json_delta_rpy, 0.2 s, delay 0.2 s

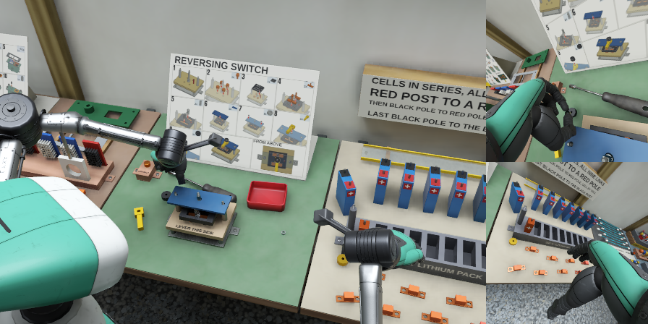R 535 -308 1069, 0 0 -100, 100 0 0, 96, tips 15 -12 123, 21 106 124, 4 106 125, -13 107 122, -28 104 102. L 514 262 962, -1 0 -100, -48 -88 1, 0, tips 18 -35 106, 19 -56 108, 7 -44 67, -10 -42 59, -22 -41 54. Base. Camera -41 -550 1926, 50 52 -69, 68 -73 -5

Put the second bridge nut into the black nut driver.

{"left": {"position": {"x": 16.0, "y": 9.9, "z": -10.3}, "rotation": {"roll": -0.2, "pitch": 0.0, "yaw": -14.8}}}
